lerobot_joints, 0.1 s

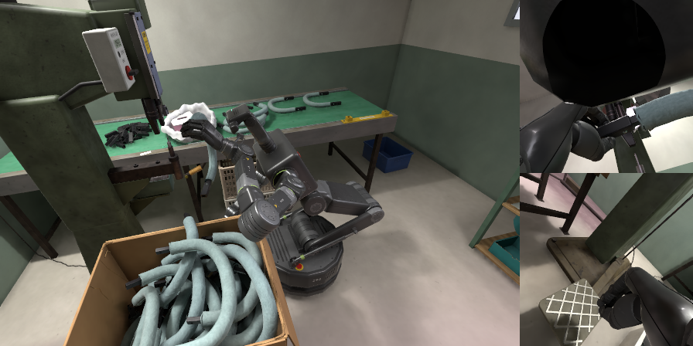R joints 26 21 -35 81 3 -21 18, 504 -126 231, 16 7 -99, 90 40 17, 0, tips 14 40 123, 22 49 125, 4 50 125, -13 51 122, -28 53 110. L joints 151 52 -77 141 8 -75 102, 500 91 1119, 91 -40 -3, -8 -12 -99, 14, tips 13 -31 124, 18 -60 124, 3 -62 125, -13 -64 121, -28 -58 109. Torso joints 22. Base. Camera 403 978 1494, -15 -81 -57, -97 22 -7
{"right_j1.pos": 26.2, "right_j2.pos": 21.1, "right_j3.pos": -35.4, "right_j4.pos": 80.9, "right_j5.pos": 2.8, "right_j6.pos": -21.3, "right_j7.pos": 18.4, "right_grip.pos": 0, "right_thumb_x.pos": 13.7, "right_thumb_y.pos": 40.0, "right_thumb_z.pos": 123.3, "right_index_x.pos": 22.0, "right_index_y.pos": 48.6, "right_index_z.pos": 125.0, "right_middle_x.pos": 3.6, "right_middle_y.pos": 49.6, "right_middle_z.pos": 125.0, "right_ring_x.pos": -12.6, "right_ring_y.pos": 50.7, "right_ring_z.pos": 121.5, "right_little_x.pos": -27.8, "right_little_y.pos": 52.9, "right_little_z.pos": 109.6, "left_j1.pos": 151.0, "left_j2.pos": 52.1, "left_j3.pos": -77.4, "left_j4.pos": 141.0, "left_j5.pos": 8.4, "left_j6.pos": -74.6, "left_j7.pos": 102.1, "left_grip.pos": 15, "left_thumb_x.pos": 13.1, "left_thumb_y.pos": -31.4, "left_thumb_z.pos": 124.2, "left_index_x.pos": 17.8, "left_index_y.pos": -59.7, "left_index_z.pos": 124.4, "left_middle_x.pos": 3.4, "left_middle_y.pos": -61.6, "left_middle_z.pos": 124.8, "left_ring_x.pos": -13.3, "left_ring_y.pos": -63.9, "left_ring_z.pos": 121.3, "left_little_x.pos": -28.0, "left_little_y.pos": -58.3, "left_little_z.pos": 109.0, "t1.pos": 21.8, "forward.pos": 0.0, "left.pos": 0.0, "turn_left.pos": 0.0}

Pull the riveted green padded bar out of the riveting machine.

{"right_j1.pos": 26.2, "right_j2.pos": 21.2, "right_j3.pos": -35.4, "right_j4.pos": 81.0, "right_j5.pos": 2.9, "right_j6.pos": -21.4, "right_j7.pos": 18.4, "right_grip.pos": 0, "right_thumb_x.pos": 13.9, "right_thumb_y.pos": 43.1, "right_thumb_z.pos": 122.7, "right_index_x.pos": 21.5, "right_index_y.pos": 50.0, "right_index_z.pos": 125.1, "right_middle_x.pos": 3.7, "right_middle_y.pos": 49.6, "right_middle_z.pos": 124.9, "right_ring_x.pos": -12.6, "right_ring_y.pos": 51.5, "right_ring_z.pos": 121.5, "right_little_x.pos": -27.7, "right_little_y.pos": 53.2, "right_little_z.pos": 109.6, "left_j1.pos": 150.9, "left_j2.pos": 52.0, "left_j3.pos": -77.3, "left_j4.pos": 141.0, "left_j5.pos": 8.4, "left_j6.pos": -75.1, "left_j7.pos": 102.5, "left_grip.pos": 0, "left_thumb_x.pos": 22.4, "left_thumb_y.pos": -75.7, "left_thumb_z.pos": 100.1, "left_index_x.pos": 19.6, "left_index_y.pos": -40.5, "left_index_z.pos": 116.4, "left_middle_x.pos": 4.7, "left_middle_y.pos": -45.6, "left_middle_z.pos": 117.3, "left_ring_x.pos": -12.4, "left_ring_y.pos": -56.2, "left_ring_z.pos": 118.7, "left_little_x.pos": -27.9, "left_little_y.pos": -58.2, "left_little_z.pos": 109.0, "t1.pos": 21.9, "forward.pos": 0.0, "left.pos": 0.0, "turn_left.pos": 0.0}
